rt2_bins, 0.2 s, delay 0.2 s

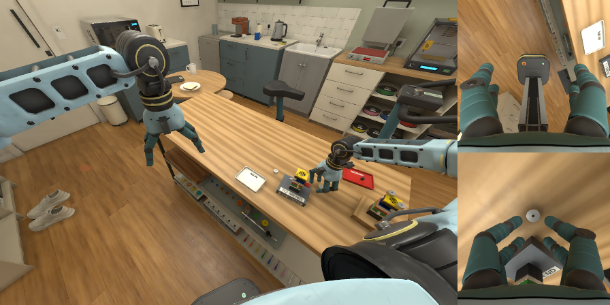R 338 -519 35, 0 -1 -100, -99 17 0, 31, tips 19 -24 131, 19 23 131, -19 23 131, -19 -23 131. L 457 -2 312, 0 0 -100, 0 -100 0, 112, tips 19 66 131, 19 -66 131, -19 -66 131, -19 66 131. Base. Camera 129 -31 607, 66 -25 -71, -35 -94 0

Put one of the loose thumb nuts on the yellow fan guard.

0 128 128 123 128 128 128 184 128 128 128 128 128 128 128 128 128 128 128 128 128 128 128 128 128 128 0 128 128 128 128 128 128 128 128 128 128 128 128 128 128 128
